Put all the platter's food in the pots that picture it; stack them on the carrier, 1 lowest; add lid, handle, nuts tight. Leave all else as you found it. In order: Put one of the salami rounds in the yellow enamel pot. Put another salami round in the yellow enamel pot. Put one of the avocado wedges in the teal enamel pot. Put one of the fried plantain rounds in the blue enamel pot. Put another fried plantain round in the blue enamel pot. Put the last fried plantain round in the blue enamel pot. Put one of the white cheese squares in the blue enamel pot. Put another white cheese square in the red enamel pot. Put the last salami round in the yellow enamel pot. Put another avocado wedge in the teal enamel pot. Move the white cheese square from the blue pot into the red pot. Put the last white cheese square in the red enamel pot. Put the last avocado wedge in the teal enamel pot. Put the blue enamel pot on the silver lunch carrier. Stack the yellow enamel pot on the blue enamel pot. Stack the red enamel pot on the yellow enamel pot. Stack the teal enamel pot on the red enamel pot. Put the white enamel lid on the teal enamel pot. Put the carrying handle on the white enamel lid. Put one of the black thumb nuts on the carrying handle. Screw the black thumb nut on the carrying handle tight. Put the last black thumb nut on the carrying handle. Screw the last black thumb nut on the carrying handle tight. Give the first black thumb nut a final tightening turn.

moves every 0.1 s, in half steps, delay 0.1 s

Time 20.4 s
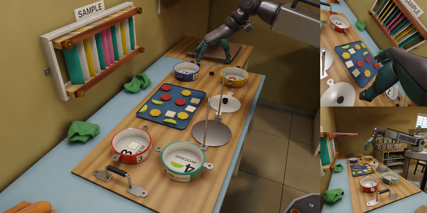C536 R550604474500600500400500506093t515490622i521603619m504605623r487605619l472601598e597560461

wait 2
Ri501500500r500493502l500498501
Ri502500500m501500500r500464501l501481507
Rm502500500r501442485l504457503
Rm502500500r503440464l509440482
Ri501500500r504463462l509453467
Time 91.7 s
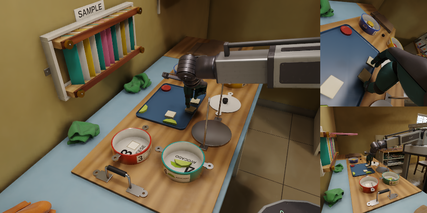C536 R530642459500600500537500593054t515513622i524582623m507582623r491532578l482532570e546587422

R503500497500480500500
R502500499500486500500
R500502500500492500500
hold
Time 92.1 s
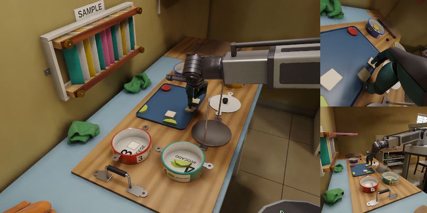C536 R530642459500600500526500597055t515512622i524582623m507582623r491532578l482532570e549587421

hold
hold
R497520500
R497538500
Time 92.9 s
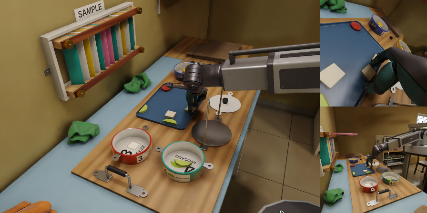C536 R530651459500600500524500597055t515512622i524582623m507582623r491532578l482532570e549594421

R500512500
hold
Rt500501500
Rt500504500i500495500m499497500
Rt500505500i500493500m499495500
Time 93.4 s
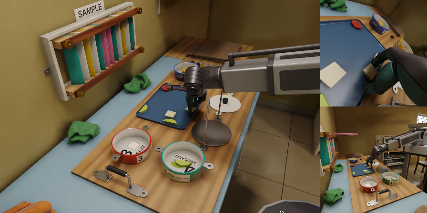C536 R530652459499600500524500597054t515513622i524581623m507582623r491532578l482532570e549595421

hold
Ri500495500m500495500
Ri500496500m500496500
Ri500496500m500496500
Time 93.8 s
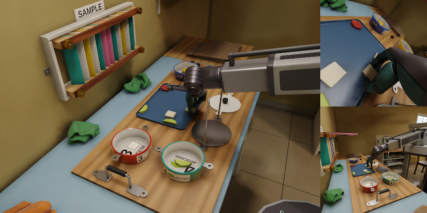C536 R530652459499600500524501597044t515515622i524574623m506576623r491532578l482532570e549595421

Rt500504500i500496500m500496500
Rt500505500m500496500
Ri500497500m500496500
Rt500506500i500497500m500496500
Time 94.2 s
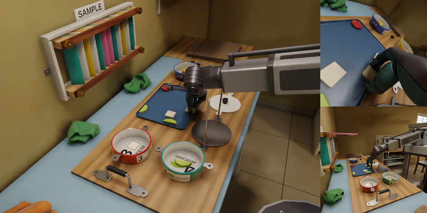C536 R530652459499600500524501597039t515517622i524570623m506571623r491532578l482532570e549595421

Rt500501500i499501500m500496500
Rm500496500
R498504501m500496500
Rm500496500
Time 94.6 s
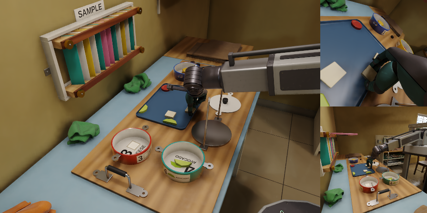C536 R530652459499600500524501597037t515516622i523571623m506565623r491532578l482532570e549595422

Rt500504499m501500500
Rt500510499i500498500m500499499r500499498l500500499
Rt501513498i500496500m500497499r500499496l501499496
Rt501511498
Rt501510498i500496499m500494498r500499496l502499496
Rt500510498i500495499m500493498r500499496l501500496
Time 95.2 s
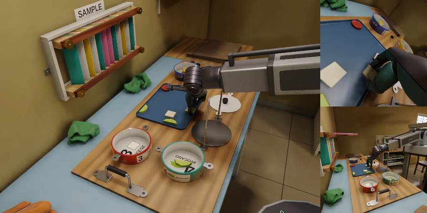C536 R530652459500600500524500597033t515520622i524570623m506566623r491531575l483531565e549595421

Rr500499496l501500496
Rr500499496l501499496
Rr500499496l501500496
R498488504r500499496l500500497
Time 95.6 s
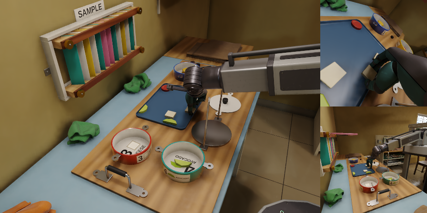C536 R530652459500600500524500597032t515519622i524569623m506565623r491529570l484531560e549595421

R498460510t501510498r500499496l500500498
R499440533r500500496
R500438564
R501444589r500500496
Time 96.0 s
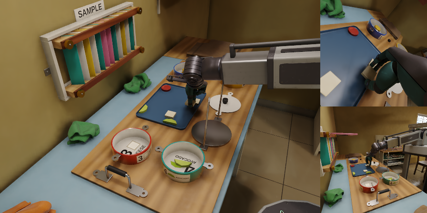C536 R530641466500600500524500597032t515519622i524569623m506565623r492529566l483531557e549586428

R501454601
R500468606502498499500
R499482610
R500492612
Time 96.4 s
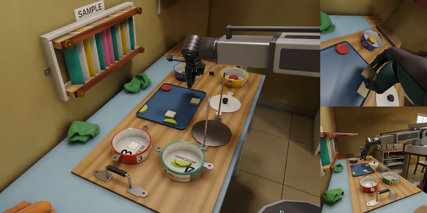C536 R531634489500600499523500597032t515520622i524569623m506565623r492528565l483531557e548580447

R501498613
R501502613
R500506612
R500510612501498502500
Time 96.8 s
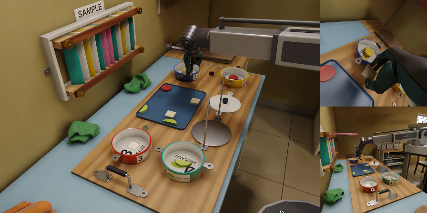C536 R531634513500600499523500597032t516520622i524569623m506565623r492528565l483531557e547581470

R500514612
R499516602
R499514584
R499510557
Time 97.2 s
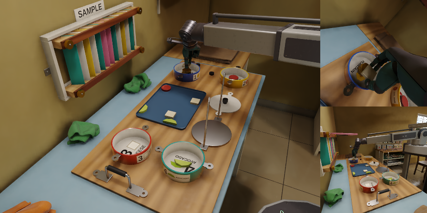C536 R531636535500600499523501597032t516520622i524569623m506565623r492528565l483531557e546583490

R499506523
R500502503
hold
hold
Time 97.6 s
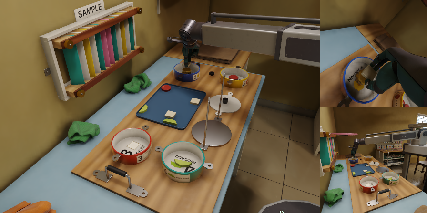C536 R531637538500600500523500597032t516520622i524569623m506565623r492528565l483531557e546584493

hold
hold
R497498497
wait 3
R498514501
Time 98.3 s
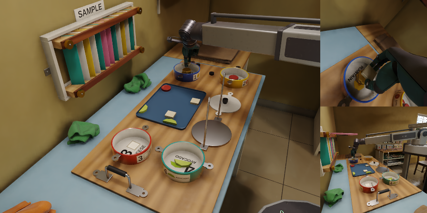C536 R531637538500600500523500597032t516520622i524569623m506565623r492528565l483531557e546584492

R500528503t502510499
R498530501
R499524498t501508499i499497500m500495499l500500501
R499514498t500503499i500499500m500499499r500500499l500500501
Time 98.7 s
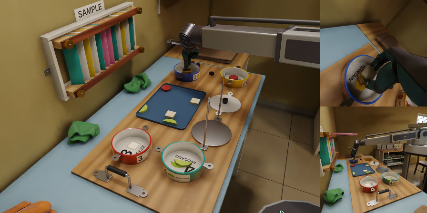C536 R531642538500600500522500597032t516519622i524569623m507565623r492528565l483531557e546589493

Rt499500500i500500499m500501500r500500501l501500500
Rt499499500i500501500r500500501l501500500
Rm500501500r500500499
Rt500499499i500501500m500501500r500500499
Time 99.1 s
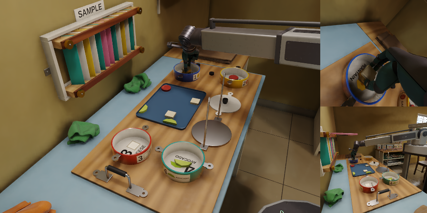C536 R531643538500600500523500597036t516518622i524571623m507567623r492528566l484531556e546589493

Rt500497499i500503500m500503500
Rt500494500i500507500m500508500r500500503l500500505
Rt499496500m500511500r500501505l499500505
Rt499499500i500505500r500501505l499501509
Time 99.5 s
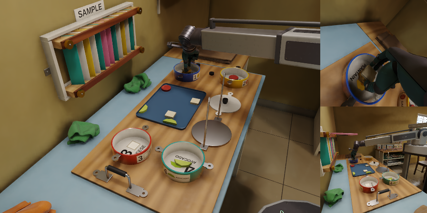C536 R531643538500600500523500597045t516513622i524576623m507573623r492528568l483530559e546589493

Rt499502500l499501506
Rt500503500r500501503
Rr499501503l500501502
Rr499501503l500501502
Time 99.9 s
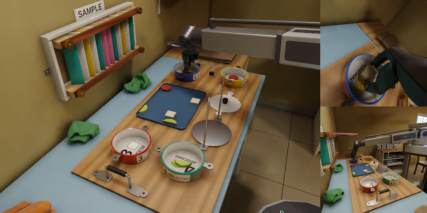C536 R531643538500600500523500597048t515515622i524579623m507579623r492530574l482531565e546589493

Rr500501503l500501502
R499498498500498500500i500501500m500501500r500501503l500501502
R500486494500494500500l500500504
R501474489500488500500
R500478482500476500500
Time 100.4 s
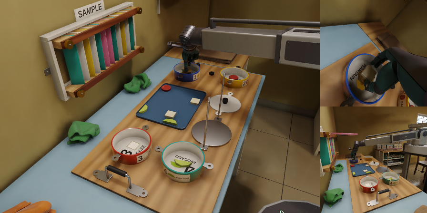C536 R531641538500600500519500598049t515516622i524579623m507580623r491531578l482532569e547587491

R500492476500466500500
R500500470500462500500
R500502470500462500500
R500502470500462500500
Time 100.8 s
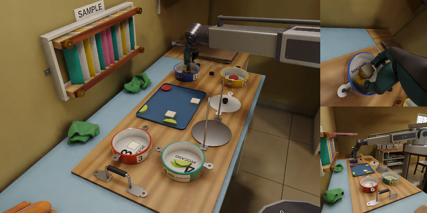C536 R532640532500600500495500600049t515516622i524580623m507580623r491531578l482532570e555586486

R500502470500462500500
R502500472500462500500
R502500472500462500500
R502502472498464501500
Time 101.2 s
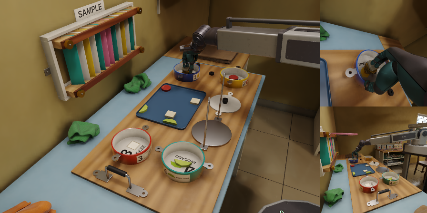C536 R532640526500600500466500594049t515516622i524580623m507580623r491531578l482532570e562586482

R500502470498462501500
R500500470500462500500
R502500472500462500500
R500500473500462500500
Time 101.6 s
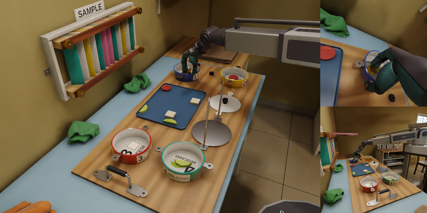C536 R533640520500600500441500581049t515516622i524580623m507580623r491531578l482532570e568586481

R500502473500462500500
R500502470500462500500
R500502470497462500500
R502500472497462500500
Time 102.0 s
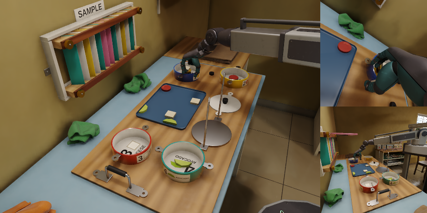C536 R533640514500600501421500561049t515516622i524580623m507580623r491531578l482532570e573586481

R502500472500462500500
R500502470500462500500
R499502472500462500500
R500502473499462498500
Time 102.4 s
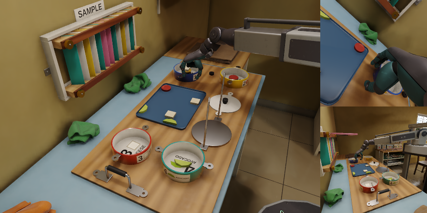C536 R534641508500600500407500536049t515516622i524580623m507580623r491531578l482532570e576586481

R502502472499462498500
R500502470498462501500
R499502472498462501500
R500502473499462498500
